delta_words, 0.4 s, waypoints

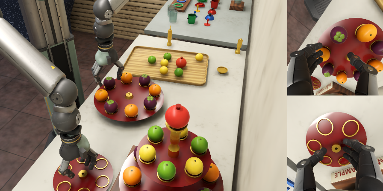R -215 740 528, 0 100 0, 67 0 75, 43, tips 0 -32 145, 23 29 146, 0 29 146, -23 29 146. L -152 662 932, 0 100 0, 95 0 33, 67, tips 0 43 145, 23 -42 146, 0 -41 147, -23 -41 146. Base. Camera 1585, 0 63 78, 100 0 0

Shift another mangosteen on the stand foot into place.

R right 0 tipaway 0 close 1t500500500i500500500m500500500r500500500 L left 6 down 10 away 43 cw 16 open 1t500501500i500500500m500500500r500500500 B500500500
